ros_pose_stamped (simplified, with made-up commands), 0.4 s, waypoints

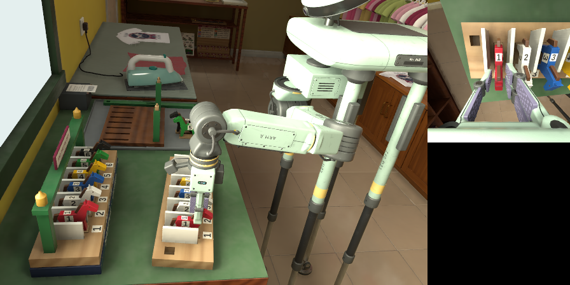R 602 393 944, 0 0 -100, -20 -98 0, 27. Base. Camera 756 1027 1524, -23 -83 -50, -97 20 10
pose: {position: {x: 0.6022, y: 0.3925, z: 0.9438}, orientation: {x: 0.995, y: -0.101, z: 0.001, w: 0.001}}
gripper: {position: 0.0266}
base: {forward: 0.0000, left: 0.0000, turn_left: 0.000}

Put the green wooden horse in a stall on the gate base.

pose: {position: {x: 0.5997, y: 0.3593, z: 1.0179}, orientation: {x: 0.995, y: -0.098, z: 0.001, w: 0.001}}
base: {forward: -0.0001, left: 0.0000, turn_left: 0.000}
